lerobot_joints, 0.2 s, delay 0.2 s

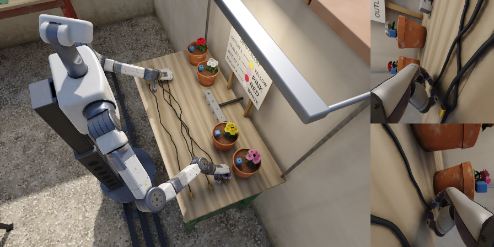R joints 13 56 -43 87 -5 -44 37, 528 -489 7, 13 -58 -80, 98 17 4, 2, tips 18 32 108, 19 55 109, 6 43 66, -10 40 59, -20 38 54. L joints 5 37 -35 100 -15 -57 22, 515 315 8, 21 55 -81, -95 31 -3, 3, tips 18 -33 108, 19 -56 109, 6 -45 63, -10 -43 56, -20 -38 54. Torso joints 825. Base. Camera 165 -751 1285, 21 46 -86, 91 -41 0
{"right_j1.pos": 12.6, "right_j2.pos": 55.9, "right_j3.pos": -42.7, "right_j4.pos": 87.5, "right_j5.pos": -4.8, "right_j6.pos": -44.0, "right_j7.pos": 37.0, "right_grip.pos": 2, "right_thumb_x.pos": 18.2, "right_thumb_y.pos": 32.0, "right_thumb_z.pos": 108.3, "right_index_x.pos": 18.8, "right_index_y.pos": 55.4, "right_index_z.pos": 109.4, "right_middle_x.pos": 6.2, "right_middle_y.pos": 43.2, "right_middle_z.pos": 65.6, "right_ring_x.pos": -9.7, "right_ring_y.pos": 39.9, "right_ring_z.pos": 59.3, "right_little_x.pos": -20.3, "right_little_y.pos": 38.2, "right_little_z.pos": 54.1, "left_j1.pos": 4.8, "left_j2.pos": 36.9, "left_j3.pos": -34.9, "left_j4.pos": 100.1, "left_j5.pos": -15.3, "left_j6.pos": -56.7, "left_j7.pos": 21.9, "left_grip.pos": 3, "left_thumb_x.pos": 17.6, "left_thumb_y.pos": -32.6, "left_thumb_z.pos": 107.8, "left_index_x.pos": 18.7, "left_index_y.pos": -56.0, "left_index_z.pos": 109.3, "left_middle_x.pos": 6.4, "left_middle_y.pos": -44.6, "left_middle_z.pos": 62.7, "left_ring_x.pos": -9.7, "left_ring_y.pos": -42.8, "left_ring_z.pos": 56.4, "left_little_x.pos": -20.2, "left_little_y.pos": -38.1, "left_little_z.pos": 54.0, "t1.pos": 824.9, "forward.pos": 0.0, "left.pos": 0.0, "turn_left.pos": 0.0}

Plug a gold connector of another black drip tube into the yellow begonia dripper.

{"right_j1.pos": -1.3, "right_j2.pos": 57.8, "right_j3.pos": -30.2, "right_j4.pos": 95.4, "right_j5.pos": -25.3, "right_j6.pos": -36.2, "right_j7.pos": 61.8, "right_grip.pos": 0, "right_thumb_x.pos": 20.3, "right_thumb_y.pos": 52.1, "right_thumb_z.pos": 94.5, "right_index_x.pos": 24.4, "right_index_y.pos": 33.1, "right_index_z.pos": 91.9, "right_middle_x.pos": 6.1, "right_middle_y.pos": 43.2, "right_middle_z.pos": 65.5, "right_ring_x.pos": -9.9, "right_ring_y.pos": 40.2, "right_ring_z.pos": 59.3, "right_little_x.pos": -19.6, "right_little_y.pos": 38.1, "right_little_z.pos": 54.2, "left_j1.pos": -2.2, "left_j2.pos": 36.5, "left_j3.pos": -28.8, "left_j4.pos": 105.6, "left_j5.pos": -26.6, "left_j6.pos": -44.9, "left_j7.pos": 37.1, "left_grip.pos": 0, "left_thumb_x.pos": 19.6, "left_thumb_y.pos": -52.5, "left_thumb_z.pos": 93.6, "left_index_x.pos": 23.7, "left_index_y.pos": -33.3, "left_index_z.pos": 91.8, "left_middle_x.pos": 6.4, "left_middle_y.pos": -44.2, "left_middle_z.pos": 62.9, "left_ring_x.pos": -10.0, "left_ring_y.pos": -42.2, "left_ring_z.pos": 55.8, "left_little_x.pos": -19.5, "left_little_y.pos": -38.0, "left_little_z.pos": 54.2, "t1.pos": 825.2, "forward.pos": 0.0, "left.pos": 0.1, "turn_left.pos": 0.0}
